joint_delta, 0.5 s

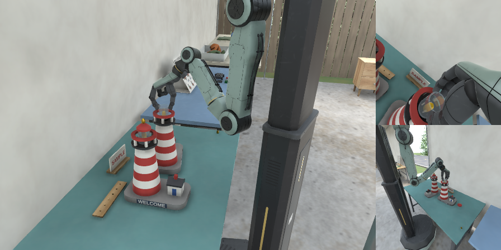R joints 16 -4 137 23 -102 -30, 459 -15 320, 0 -1 -100, 91 41 0, 42, tips 20 23 149, 31 83 150, 8 84 150, -13 50 70. Torso joints 761. Base. Camera -344 964 810, 51 -75 -42, -82 -57 1

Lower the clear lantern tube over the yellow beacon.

R500487488498523490485t500506499i499497500m500497499r500499501
